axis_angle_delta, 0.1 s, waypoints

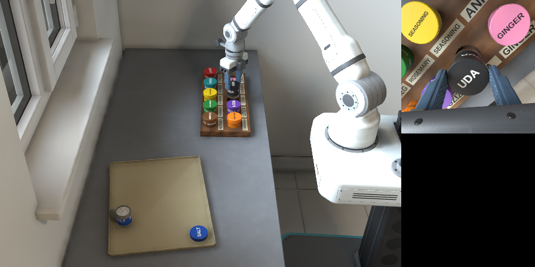R 435 -401 103, 0 0 -100, -64 -77 0, 52. Base. Camera 449 1318 1196, 5 -79 -62, -100 -7 0

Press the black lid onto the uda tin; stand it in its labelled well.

position: 0.0 0.0 -2.7; rotation: 0.44 0.06 0.89 0.3; gripper: 4.2
base: 0.0 0.0 0.0
